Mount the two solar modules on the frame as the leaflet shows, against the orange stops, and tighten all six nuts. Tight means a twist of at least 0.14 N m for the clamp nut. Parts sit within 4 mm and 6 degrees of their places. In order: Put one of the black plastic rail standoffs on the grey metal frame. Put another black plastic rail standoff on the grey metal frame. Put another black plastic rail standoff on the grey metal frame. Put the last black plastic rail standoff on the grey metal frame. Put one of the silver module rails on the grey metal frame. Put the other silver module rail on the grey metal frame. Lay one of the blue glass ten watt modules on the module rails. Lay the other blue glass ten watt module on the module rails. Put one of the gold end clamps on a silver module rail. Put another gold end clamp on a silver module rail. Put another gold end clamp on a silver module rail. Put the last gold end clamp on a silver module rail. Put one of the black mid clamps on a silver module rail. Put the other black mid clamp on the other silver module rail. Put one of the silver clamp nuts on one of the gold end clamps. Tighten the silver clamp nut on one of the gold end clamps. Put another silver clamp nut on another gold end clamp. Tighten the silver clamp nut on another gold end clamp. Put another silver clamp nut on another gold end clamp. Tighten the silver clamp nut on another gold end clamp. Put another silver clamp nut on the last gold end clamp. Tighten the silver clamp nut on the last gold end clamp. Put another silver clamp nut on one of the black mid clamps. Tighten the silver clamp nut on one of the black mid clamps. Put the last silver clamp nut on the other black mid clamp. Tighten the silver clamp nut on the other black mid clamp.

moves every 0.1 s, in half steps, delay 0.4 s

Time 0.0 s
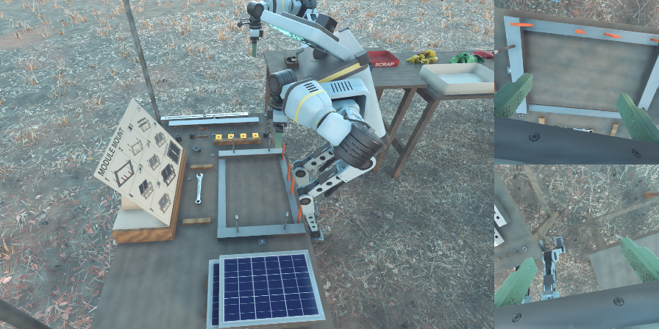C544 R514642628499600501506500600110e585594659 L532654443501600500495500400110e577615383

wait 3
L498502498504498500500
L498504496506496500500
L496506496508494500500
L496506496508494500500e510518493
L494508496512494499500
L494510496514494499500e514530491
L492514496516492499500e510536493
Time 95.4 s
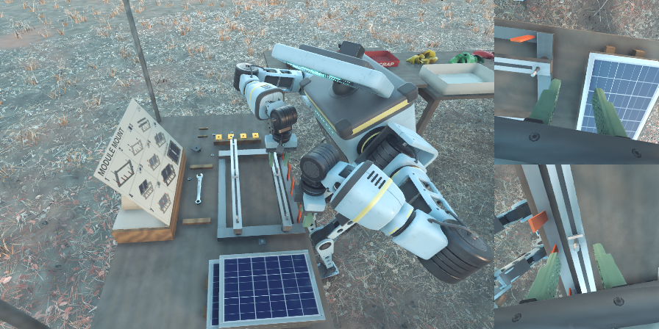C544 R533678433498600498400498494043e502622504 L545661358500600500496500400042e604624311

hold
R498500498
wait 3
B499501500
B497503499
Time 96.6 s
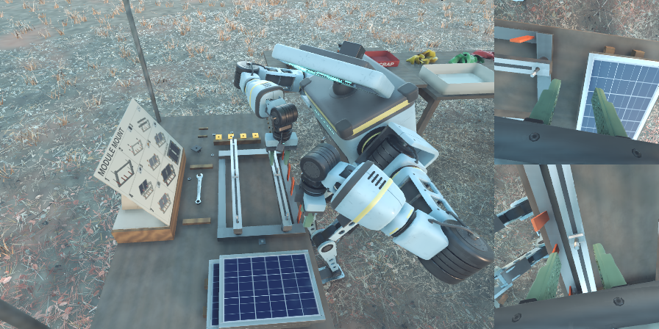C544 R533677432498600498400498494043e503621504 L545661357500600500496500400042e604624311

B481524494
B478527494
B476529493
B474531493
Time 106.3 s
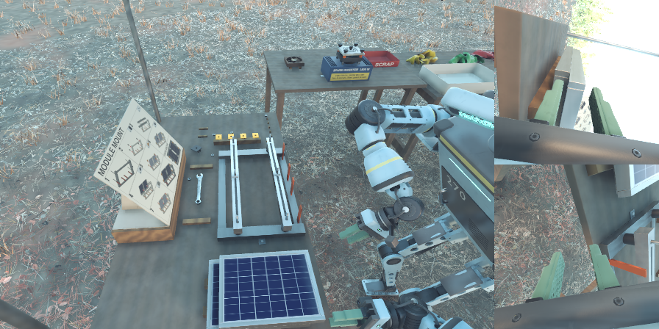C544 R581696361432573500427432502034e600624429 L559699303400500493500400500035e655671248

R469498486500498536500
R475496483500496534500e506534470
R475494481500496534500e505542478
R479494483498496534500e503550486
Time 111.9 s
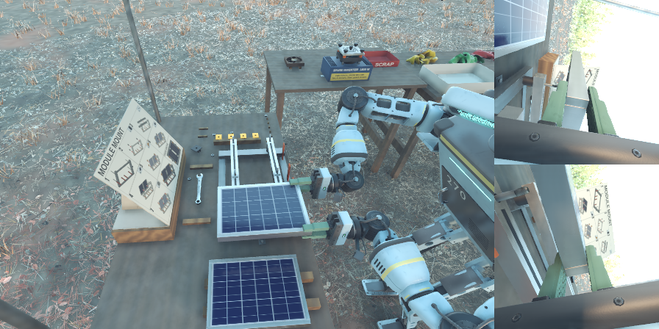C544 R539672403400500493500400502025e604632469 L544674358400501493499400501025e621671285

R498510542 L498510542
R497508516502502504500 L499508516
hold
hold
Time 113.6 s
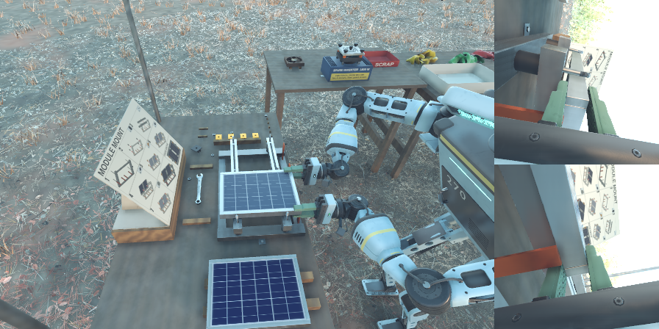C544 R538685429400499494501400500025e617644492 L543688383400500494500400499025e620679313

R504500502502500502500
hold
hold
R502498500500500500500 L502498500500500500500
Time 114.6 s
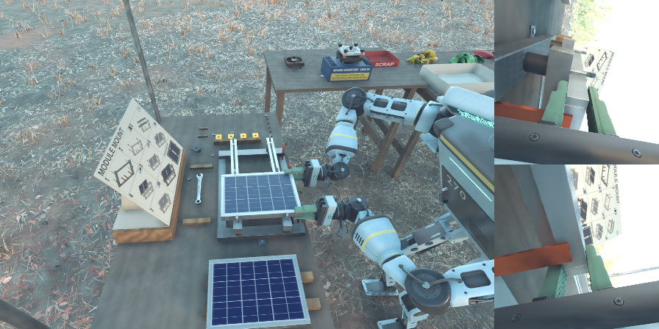C544 R539687429400499494501400501025e617645492 L544689383400500493500400500025e620680313

hold
R502500500500500500510 L502500500500500500510
R502500500500500500509 L502500500500500500509
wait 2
R504500502 L504502500
R528502502502502502500 L528502502502502504500
R556502499e521524521 L556504501
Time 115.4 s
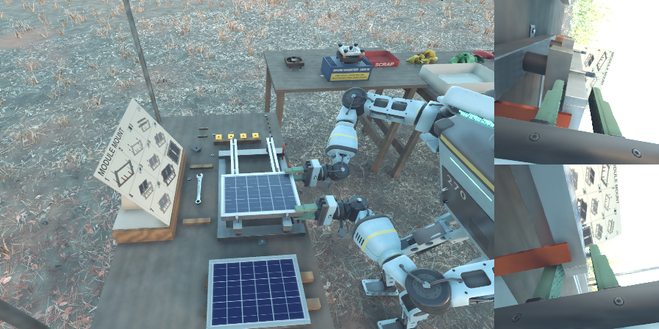C544 R539687429400499493501400501034e617645492 L544689383400500493500400499034e620680313

R569504486502500500500 L569506486500500500500
R564504466500500496519 L564506466500500496519
R540508428500498492500 L538510430502500492500e512504425
R512510401501500490500 L510510399501500488500e512492403
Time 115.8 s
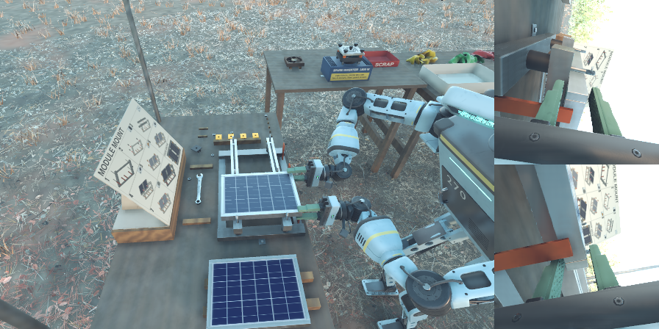C544 R543688429400499494501400500034e618645493 L548690384400499494501400498034e621681312

R500512390501500488500e445518409 L497510388501500488500e520486395
R499512388501500486500e450516405 L497510388501500488500e528480394
R500512392501500488500e458518404 L500510390499500488500e532476398
R502512392499500488500e464520402 L498510390499500488500e536472402
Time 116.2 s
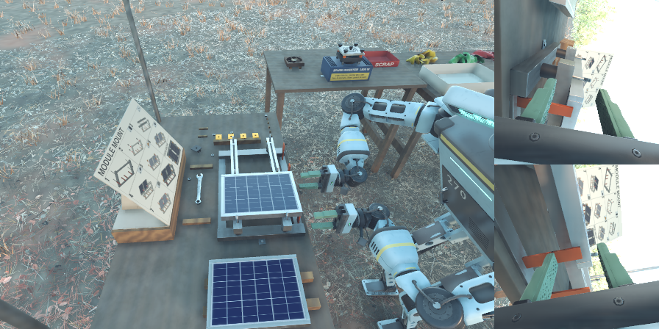C544 R554689419400503494497400500053e618651491 L559691373400503494497400498053e624684302

R502510390499500486500e472518401 L498510390501500488500e543468405
R500510390501500486500e480516399 L500510390501500488500e549464409
R500512390501500488500e486516399 L500512390501500486500e553460415
R502512392501500488500e492514400 L500512390501500486500e555458421
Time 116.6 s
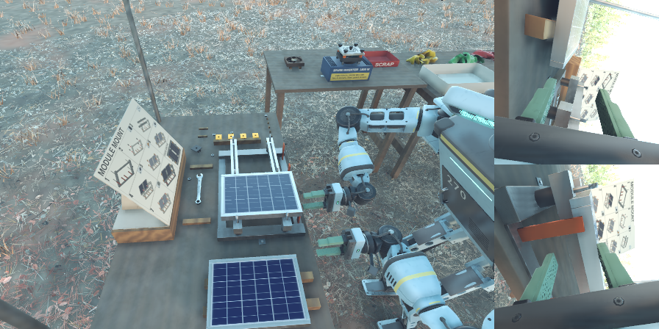C544 R554692395401512494488401499053e607655472 L559694349401513495487401498053e629680280

R502510392501500488500e498512402 L500510390499500488500e558456428
R498510398499500488500e505510408 L496510398499500488500e554456439
R485512417499500490500 L483512417501500490500e538466460
R473514444500498494500 L471514444502500494500
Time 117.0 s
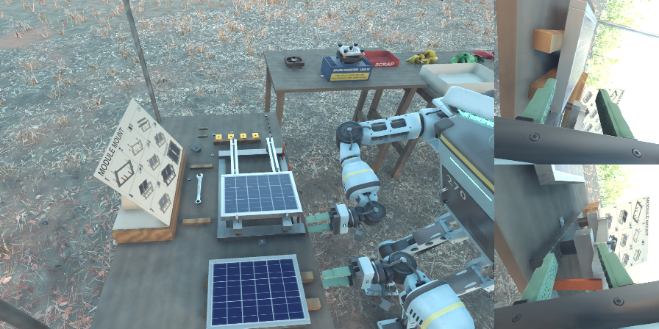C544 R553694371402521495479402498053e602658450 L558696326403523495478403497053e640673260

R466514472500498496500 L466514470
R471510492 L471510490
R484506499 L484506499
hold
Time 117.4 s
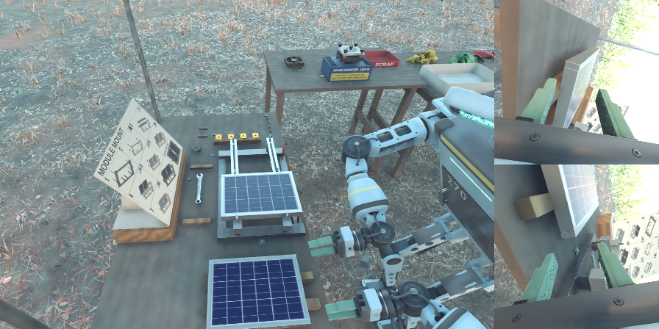C544 R552697351404529495471404498053e603661430 L556699306405530495470405497053e650664247

hold
R500500500
hold
hold
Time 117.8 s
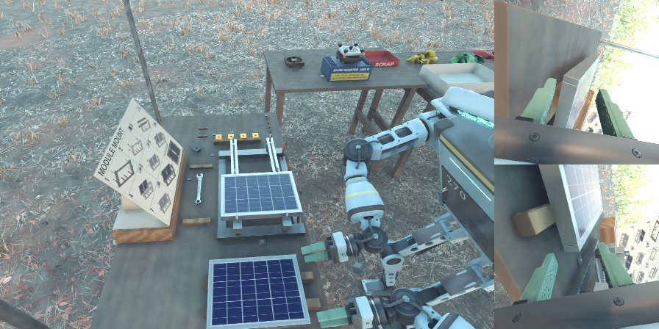C544 R547699349405530494470405498053e604662426 L551701303405530495470405497053e650664247

L500502500
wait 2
R498498500500500502531 L498498500500500500531
R490492501500500506500 L492492500498500504500
R484486501499500510500 L484486501498500508500
R484486501499500510500 L484486501499500510500
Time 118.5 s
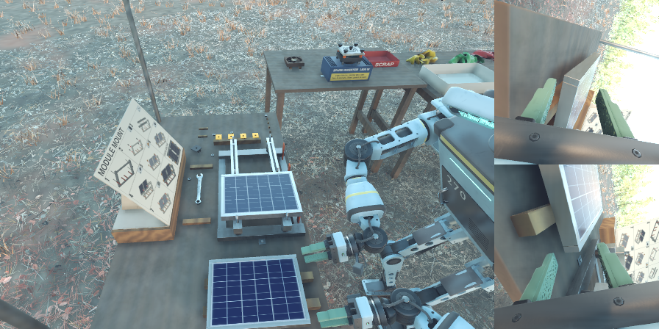C544 R547699349405530494470405498053e604662426 L551701303405530495470405497053e650664247

R488492501498500506500 L488488503498500508500
R494496498
L498498500
hold
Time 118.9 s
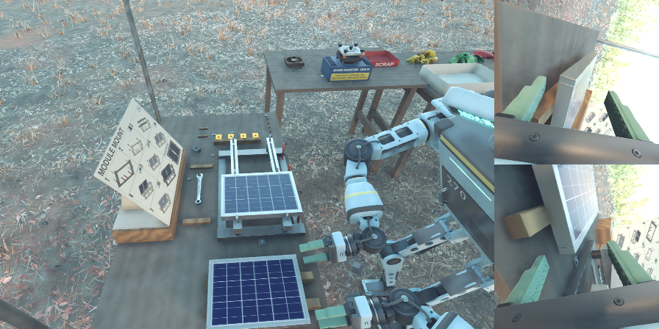C544 R545697349404527494474404498084e604661426 L549700303404528495472404498084e649664248

hold
R486506501500500498495 L484506499502498496495
R470512500502502494500 L468512498502498494500
R460514498 L460514498
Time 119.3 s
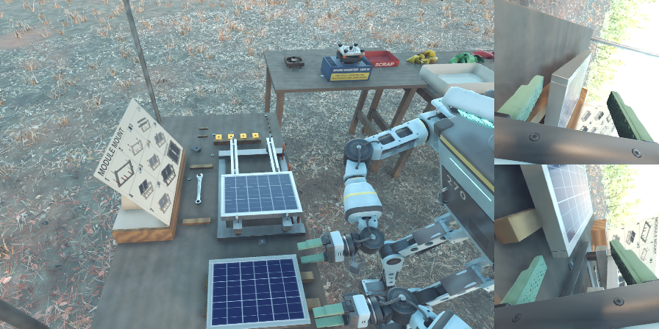C544 R543696349403524494476403499084e604661426 L548698304403524495476403498084e648665249

R462512496e503496486 L462514498500500498500
R468510498 L466510498500500498500
R474506500 L472508500
R486506499 L484506499
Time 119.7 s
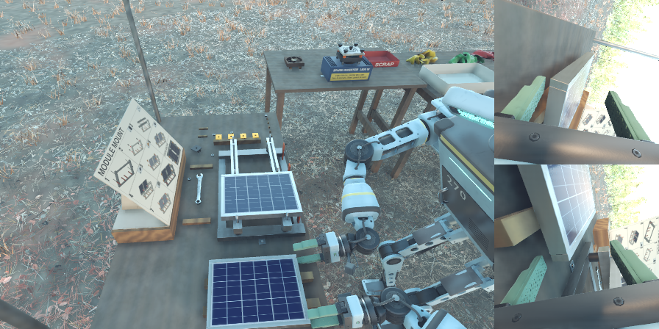C544 R539698349404526495474404499084e604661425 L543700303404527494473404497079e646665250

hold
hold
R500498500500500500460 L502498500500500500460
R498500500500500500460 L502500500500500500460
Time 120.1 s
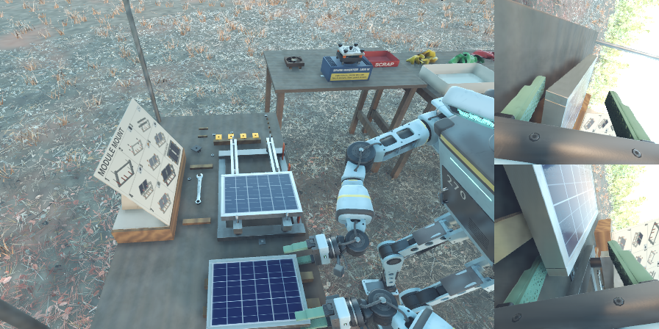C544 R532700349404526495474404499079e604661422 L537702303404528494473404497079e643666254

R498500500500500500460 L500500500500500500460
R500498500500500500460 L500500498500500500460
R502496500500500500460 L500498500500500500460
L500500500500500500467
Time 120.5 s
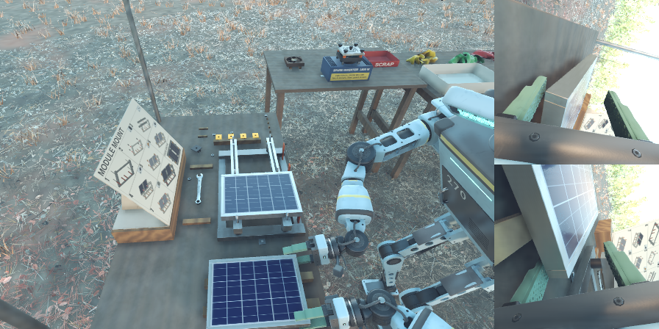C544 R532700349404527495473404499062e605661422 L536702303404528494473404497069e642666254

hold
hold
hold
hold
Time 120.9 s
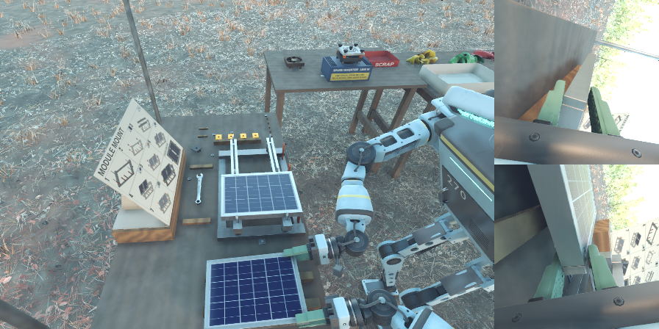C544 R532699349403525495475403499030e605661422 L536701303404526494474403498031e642666254

R510482499498498508500 L508484500500500506500e504492494
R518460501497500520500 L514462501499500520500
R524444501498500528500 L520446501498500528500
R524438501498500530500 L520442501498500528500
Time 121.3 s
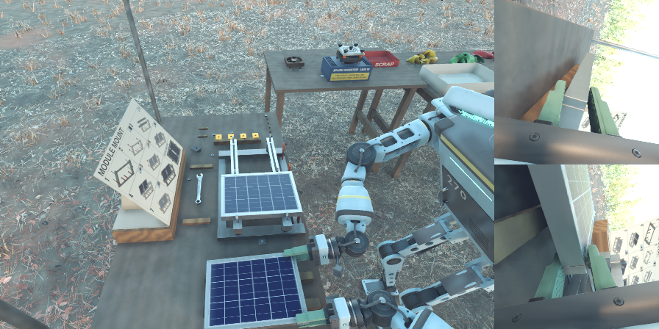C544 R532699349403523495477403499030e605662422 L536701303403524494476403498030e643667254

R516422499497500524500e490472507 L512424499497500522500
R510418503499498512500e485458515 L508420504499500512500
R504418526498498506500e480454539 L504418526
R501430552e482460561 L501428552
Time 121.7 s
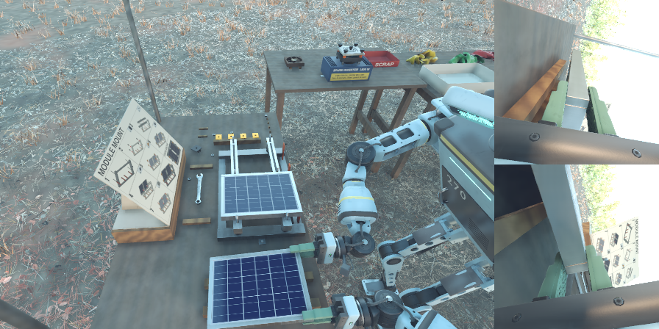C544 R536691349400507495493400500025e604662422 L540693303400508494492400499025e645668253

R499454582496500506500e485472583 L499454582
R500478598e492482595 L498476598e445516555
R500496606e500488600 L498496606e442522568
R500494606e508488600 L500494608e446522573
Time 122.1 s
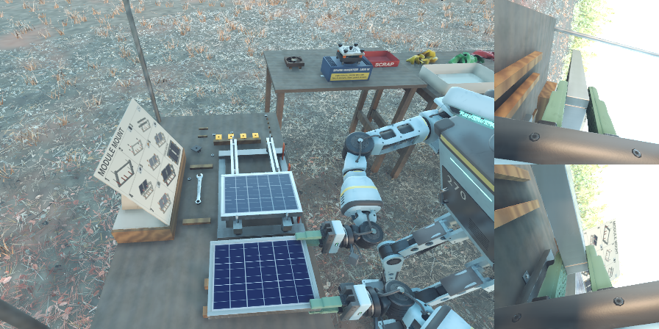C544 R538675352400501495499400500025e602654426 L542678307400502494498400499025e646665251

R502498606e514490599 L502498608e451524579
R502498608e520490599 L502498608e453522583
R500498608e526490597 L500500608498502504500e457520587
R500498606e532490594 L500498606e461516588
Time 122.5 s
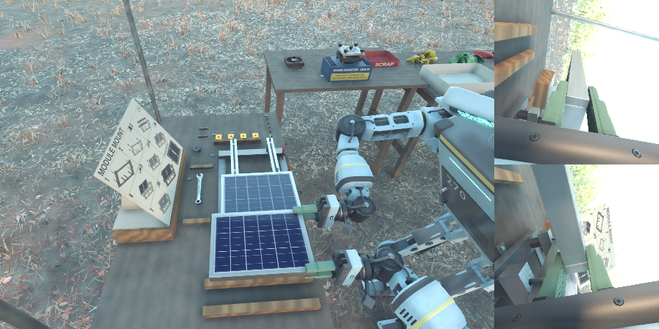C544 R538671373400500495500400501025e600649446 L541674328400501494499400499025e635667261

R500498606e539488592 L502498606e467512592
R500498606e545488589 L502498608e474510596
R500496608e551488587 L502498608e478506599
R500498608e555492581 L502500608e482504599
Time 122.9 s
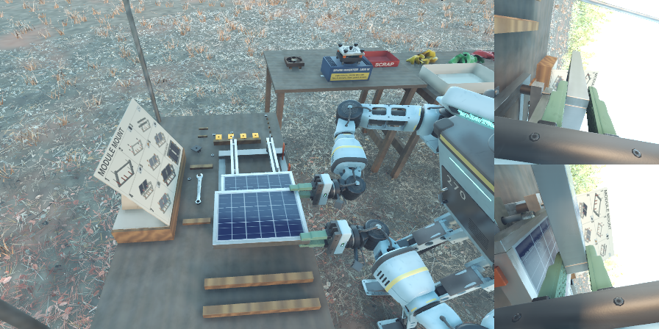C544 R538672396400499495501400501025e604646468 L541674351400500494500400499025e624672279

R500498604e558492575 L502500604e488500597
R500500596e556494563 L504500596e495498592
R500504570 L504506570e500500566
R500510542 L502512542
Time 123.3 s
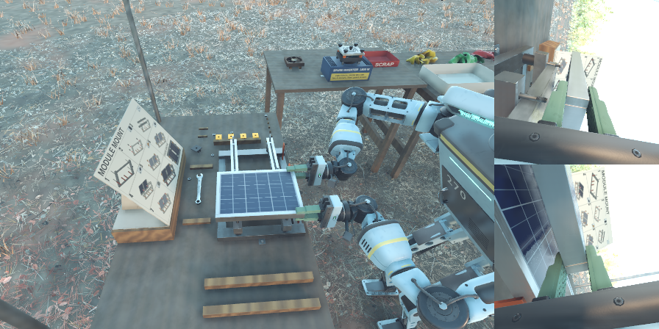C544 R538672420400499494501400501025e614643488 L542674374400500493500400499025e618674300

R499508514 L501510514
hold
R498496500 L502498500
hold
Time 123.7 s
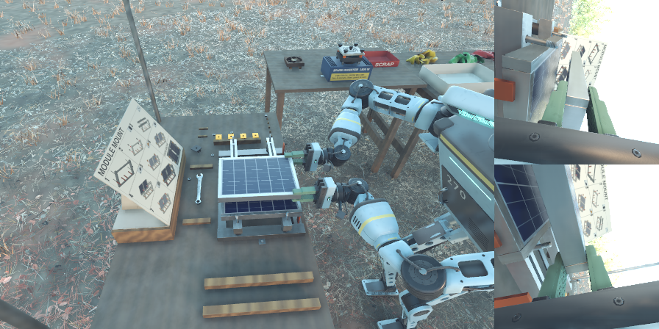C544 R539673437400499494501400501025e626641502 L542675392400500493500400500025e617674319

hold
B500497500
B500492500
B500485500
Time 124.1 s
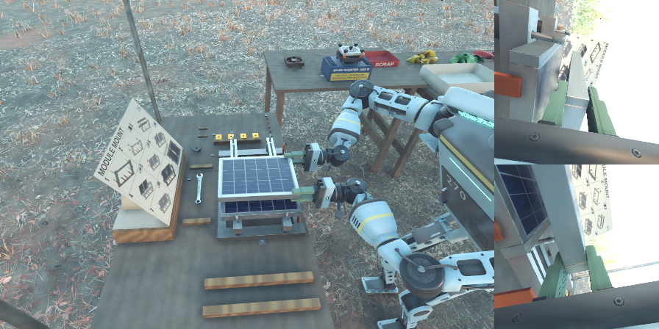C544 R538674438400499494501400501025e626642502 L542676392400500494500400499025e617674321

B499479500
B499474500
B499471500
L504498502 B500468500
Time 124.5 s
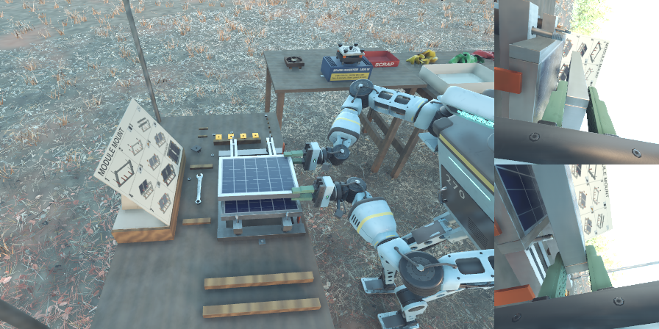C544 R538674440400499494501400501025e626642504 L541676394400500494500400499025e617674323

B500466500
B499464500
B499464500
B499465501
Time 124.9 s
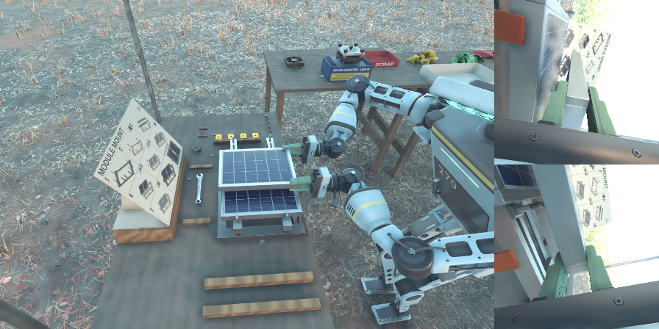C544 R538674452400499494501400501025e626642514 L541676406400500494500400499025e617674333

B500467501
B500470500
B499474500
B499479500
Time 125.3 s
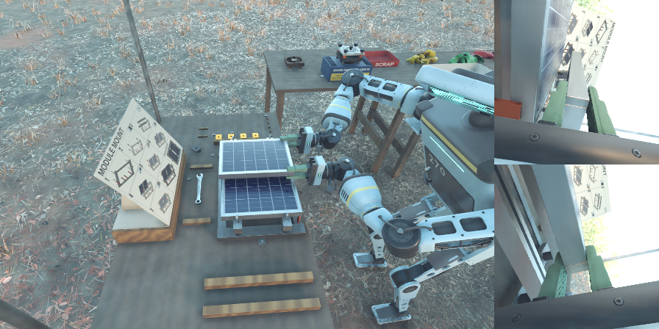C544 R537674467400499494501400501025e625642530 L540676422400500494500400499025e616674348

B500484500
B500491500
R498496498 B500496500
hold
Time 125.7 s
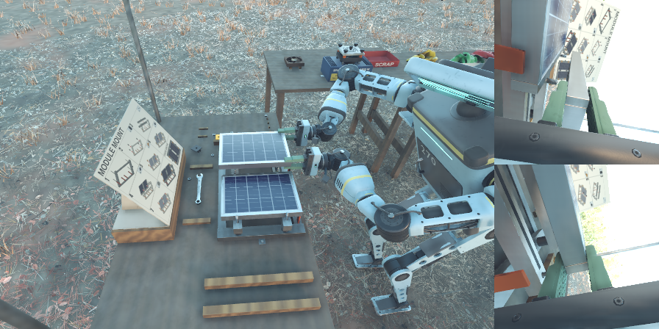C544 R536674480400499494501400501025e624642543 L539676434400500493500400499025e615674361

hold
hold
hold
R498510504500498502500 L502510504500498502500
